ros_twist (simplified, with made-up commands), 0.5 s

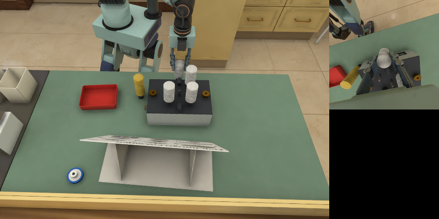R 160 367 137, 0 0 -100, -36 93 0, 39. Camera 838 584 858, -51 -22 -83, -39 92 0

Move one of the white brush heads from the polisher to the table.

twist: {linear: {x: 0.000, y: 0.001, z: -0.078}, angular: {x: 0.00, y: 0.00, z: 0.00}}
gripper: {position: 0.028}
